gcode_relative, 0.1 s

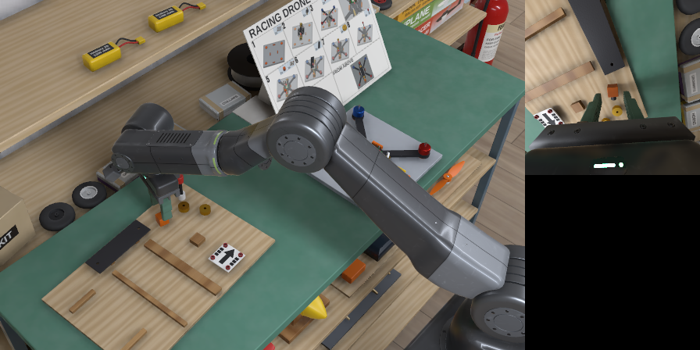R 724 203 918, 0 0 -100, 97 -23 0, 40. Base. Camera -73 733 2004, 47 -50 -73, -72 -70 1

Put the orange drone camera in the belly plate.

G91 G1 X0.0 Y0.1 Z-7.7 A0.0 B0.0 C0.2 S32.8
